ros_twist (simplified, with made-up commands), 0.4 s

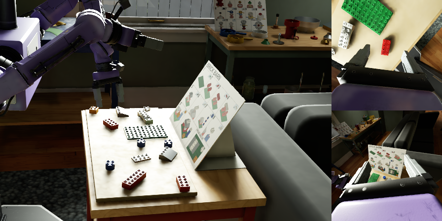R 522 -282 464, 78 54 -31, 57 -82 3, 94. L 406 52 120, 18 -27 -94, -83 -56 0, 89. Base. Camera 444 -1608 837, 10 91 -41, 99 -8 7

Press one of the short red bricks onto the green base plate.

right_twist: {linear: {x: 0.000, y: 0.000, z: 0.000}, angular: {x: 0.00, y: 0.00, z: 0.00}}
right_gripper: {position: 0.094}
left_twist: {linear: {x: -0.001, y: 0.002, z: -0.104}, angular: {x: 0.00, y: 0.00, z: 0.00}}
left_gripper: {position: 0.052}
cmd_vel: {linear: {x: 0.000, y: 0.000}, angular: {z: 0.000}}
